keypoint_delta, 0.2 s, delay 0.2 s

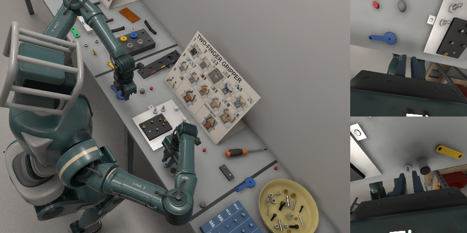R 114 1146 506, -25 95 -17, 56 0 -83, 20. L -76 1091 781, 0 100 0, 56 0 -83, 13. Base. Camera 1995, 11 84 53, 99 -13 0

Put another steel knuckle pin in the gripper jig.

R501525500 L500500500 B500500500
